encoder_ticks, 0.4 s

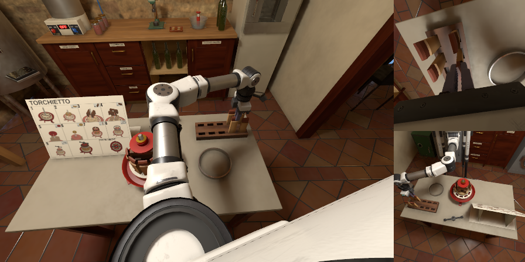R joints 2 93 97 81 86 84 23, 685 -394 144, 0 1 -100, -97 26 0, 8. Torso joints 687. Base. Camera 243 -25 693, 60 -21 -77, -33 -95 0
2067,3111,3152,2965,3022,3004,2309,8,687,0,0,2048

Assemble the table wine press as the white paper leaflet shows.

2005,3184,3101,3008,2958,3059,2144,0,687,0,0,2048
